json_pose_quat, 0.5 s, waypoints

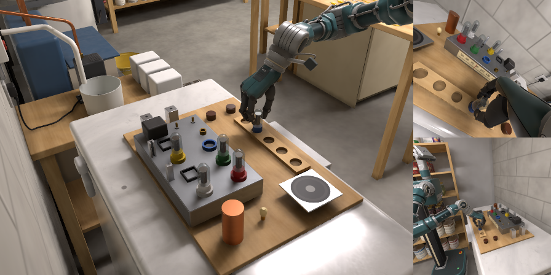R 451 -270 66, 1 0 -100, 98 18 1, 22, tips 15 28 124, 24 65 125, 6 65 125, -10 40 66, -21 39 60. Base. Camera 854 516 652, -25 -76 -60, -94 34 -4
{"arm": {"position": [0.451, -0.270, 0.066], "rotation": [0.002, 0.642, 0.767, 0.004], "gripper": 0.022, "thumb": [0.015, 0.028, 0.124], "index": [0.024, 0.065, 0.125], "middle": [0.006, 0.065, 0.125], "ring": [-0.010, 0.040, 0.066], "little": [-0.021, 0.039, 0.060]}, "base": [0.000, 0.000, 0.000]}

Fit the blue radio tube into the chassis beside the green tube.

{"arm": {"position": [0.493, -0.252, 0.107], "rotation": [0.000, 0.645, 0.764, 0.004], "gripper": 0.004, "thumb": [0.017, 0.045, 0.119], "index": [0.023, 0.056, 0.122], "middle": [0.005, 0.055, 0.122], "ring": [-0.010, 0.040, 0.061], "little": [-0.020, 0.039, 0.054]}}
